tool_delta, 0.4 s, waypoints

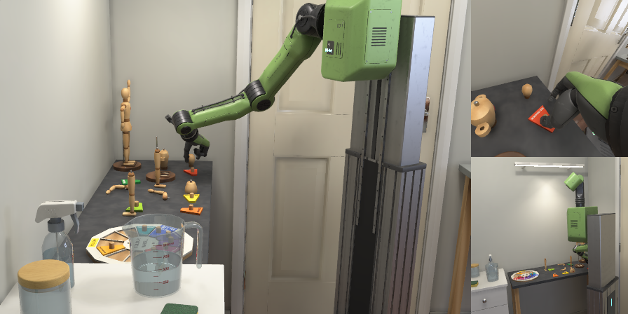R -149 587 2140, -22 92 33, 75 -5 66, 22, tips 15 21 125, 15 72 125, 7 43 74, -10 40 66. Base. Camera 651, 1 26 97, 100 -2 0

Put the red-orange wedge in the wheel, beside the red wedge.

R489496501489496518501t500500500i500501500m500500499r500500500 B500500500
